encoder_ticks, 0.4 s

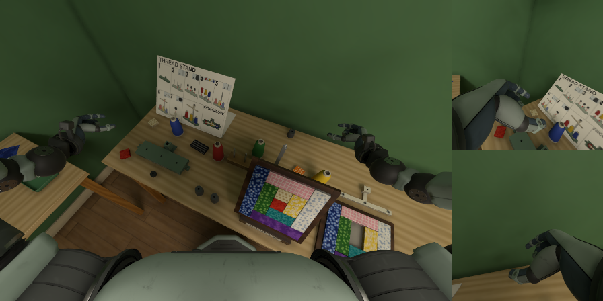R joints 154 61 -29 122 -38 29 -7, 500 -379 275, 68 57 -46, 65 -76 0, 34, tips 13 7 105, 13 71 106, 5 36 62, -8 34 55. L joints 149 37 -40 124 -53 29 9, 499 386 322, 67 -57 -47, -65 -76 1, 33, tips 13 -8 105, 13 -71 105, 6 -36 62, -8 -34 55. Torso joints 811. Base. Head 0 58. Camera 124 0 750, 53 0 -85, 0 -100 0
3803,2740,1720,3438,1619,2376,1963,34,13,7,105,13,71,106,5,36,62,-8,34,55,3748,2464,1596,3455,1443,2382,2152,33,13,-8,105,13,-71,105,6,-36,62,-8,-34,55,811,0,0,2048,2049,2709

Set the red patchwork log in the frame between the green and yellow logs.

3805,2740,1717,3439,1617,2376,1962,33,13,8,105,13,71,106,5,36,63,-8,34,55,3750,2464,1595,3457,1442,2382,2150,34,13,-7,105,13,-71,105,6,-36,62,-8,-34,55,811,12,57,2198,2048,2707
